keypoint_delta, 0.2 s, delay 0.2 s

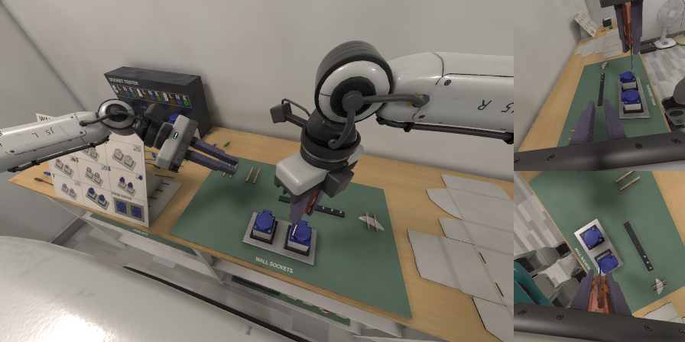R 94 325 179, 1 100 0, 84 -1 54, 25. L -67 330 322, 83 55 0, -12 19 -97, 20. Base. Camera 545, 0 74 68, 100 0 0

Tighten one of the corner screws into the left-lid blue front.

R500507500520500532481501467 L500500501501500499501501499 B500500500
